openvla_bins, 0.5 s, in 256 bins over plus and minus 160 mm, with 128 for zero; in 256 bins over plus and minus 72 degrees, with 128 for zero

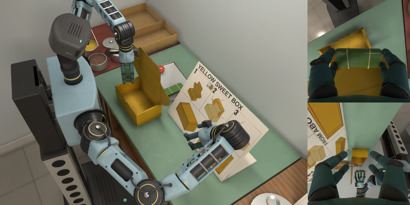R 155 120 1022, -38 11 92, -81 45 -39, 50, tips 19 -33 131, 19 33 131, -19 33 131, -19 -33 131. L -119 -144 1272, -1 64 77, -9 -77 63, 106, tips 19 61 132, 19 -62 132, -19 -62 132, -19 61 132. Base. Camera 1065, 0 -65 -76

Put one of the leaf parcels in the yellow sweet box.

128 128 128 128 128 128 114 128 128 128 128 128 128 128 128 128 128 128 128 147 171 136 128 124 124 208 128 128 128 128 128 128 128 128 128 128 128 128 128 128 128
